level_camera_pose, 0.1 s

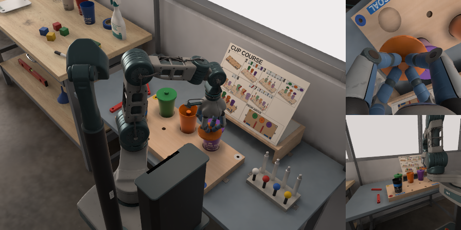R 148 1042 1061, 0 100 -1, 55 1 83, 16, tips 0 -18 156, 17 0 156, 0 17 156, -18 0 156. Base. Camera 1226, 0 68 74, 100 0 0
R537761515500600499555501583016t500500500i500500500m500500500r500500500 B500500500

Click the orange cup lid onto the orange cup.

R531758528500600500555500583001t500511494i482501490m500481489r518501491
